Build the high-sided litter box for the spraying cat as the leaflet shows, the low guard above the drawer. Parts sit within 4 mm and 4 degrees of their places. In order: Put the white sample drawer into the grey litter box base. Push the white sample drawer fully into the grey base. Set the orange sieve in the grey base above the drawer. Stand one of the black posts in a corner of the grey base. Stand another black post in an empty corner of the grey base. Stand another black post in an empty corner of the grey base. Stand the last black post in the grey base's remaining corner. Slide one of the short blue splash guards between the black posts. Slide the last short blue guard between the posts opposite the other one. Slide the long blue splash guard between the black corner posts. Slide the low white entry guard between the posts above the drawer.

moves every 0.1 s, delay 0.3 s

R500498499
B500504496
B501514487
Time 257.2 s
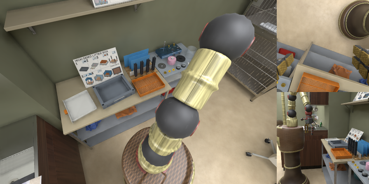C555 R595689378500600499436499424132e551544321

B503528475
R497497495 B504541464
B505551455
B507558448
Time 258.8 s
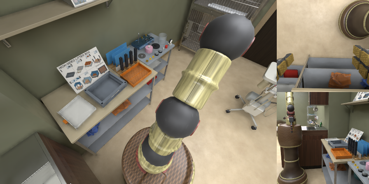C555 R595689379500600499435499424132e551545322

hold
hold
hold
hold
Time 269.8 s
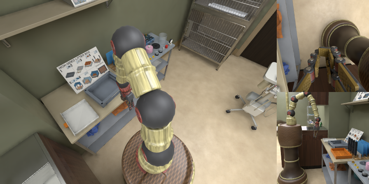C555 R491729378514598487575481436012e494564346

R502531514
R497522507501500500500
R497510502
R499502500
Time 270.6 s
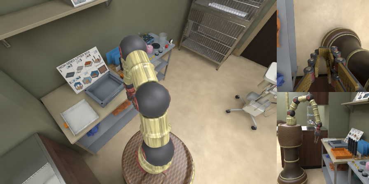C555 R495745386515598488577481439012e495580358

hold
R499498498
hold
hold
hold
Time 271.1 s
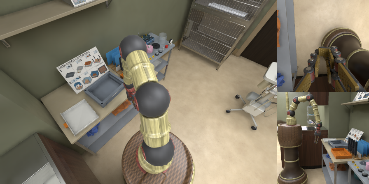C555 R494745386515598488577481439012e495580358

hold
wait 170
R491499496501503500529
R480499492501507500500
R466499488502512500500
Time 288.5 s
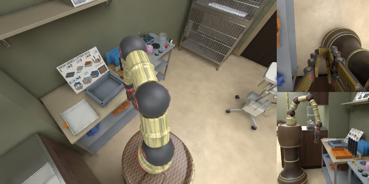C555 R494745386515598488577481439012e495580358

R456498486502515500500
R451498485502517501500
R449499484502518501500
R448499484502519501500
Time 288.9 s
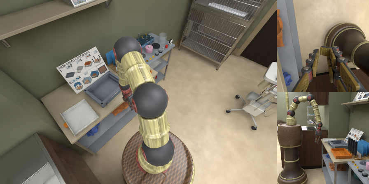C555 R481745382514598488566482427027e486580355

R448499484502519501500
R448499483502518501500
R448499483502518501500
R448499483502519502500
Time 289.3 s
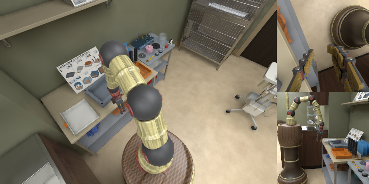C555 R457746375510599489540485410044e474581349

R448499484502519502500
R448499484502518501500
R449499484502518501500
R449499484502518501500
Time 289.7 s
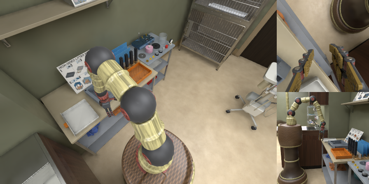C555 R434746368507599490515489402045e462582342

R449499484502518501500
R448498485502518502500
R448498485502519502500
R449498485502518501500
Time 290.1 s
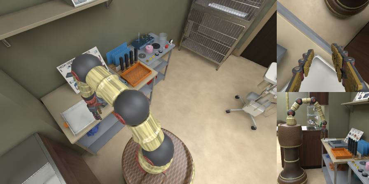C555 R415746363505600492491492401045e451585335

R449498485502518501500
R449499485502518501500
R449499485502518501500
R450500485502517502500
